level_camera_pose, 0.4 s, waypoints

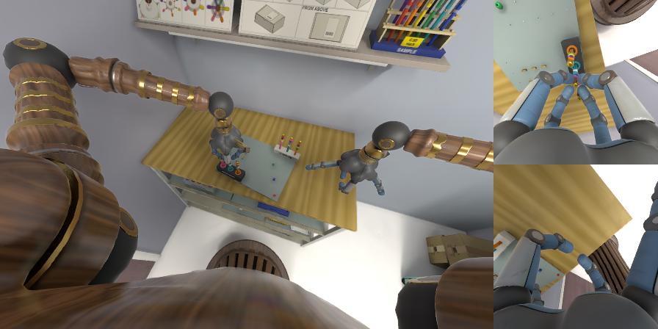R 402 629 317, 0 100 0, -40 0 -92, 18, tips 0 -19 163, 146 0 157, 0 19 163, -146 0 158. L -84 620 438, -1 100 0, 7 0 -100, 17, tips 0 18 179, 18 1 179, 0 -19 179, -18 0 178. Base. Camera 1619, 0 84 54, 100 0 0
R600657329500600500460500408018t500500500i500500500m500500500r500500500 L479655359499600500507500400017t500500500i500500500m500500500r500500500 B500500500

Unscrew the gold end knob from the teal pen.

Rr501500501 L479655359500600500437500422017m500501501r501500500
